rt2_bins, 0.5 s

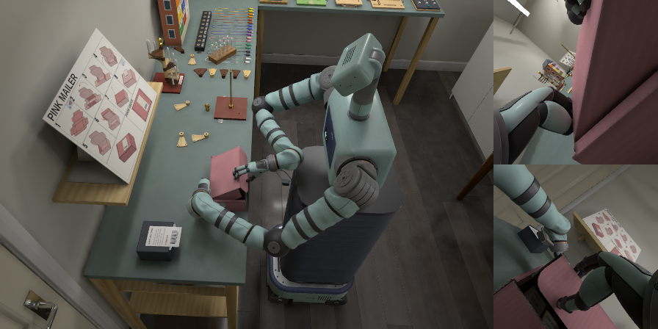R 382 44 979, 60 3 -80, 78 20 59, 47, tips 13 9 105, 18 68 105, 3 68 105. L 522 45 891, 4 -34 -94, -10 93 -35, 2, tips 12 -32 105, 18 -47 105, 3 -46 105. Base. Camera 364 836 2042, 0 -63 -78, -100 -3 2

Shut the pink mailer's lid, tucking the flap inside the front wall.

0 143 128 110 127 173 128 187 128 135 127 128 123 127 128 124 127 128 128 128 128 128 128 248 128 128 128 128 129 128 128 128 128 128 128 128
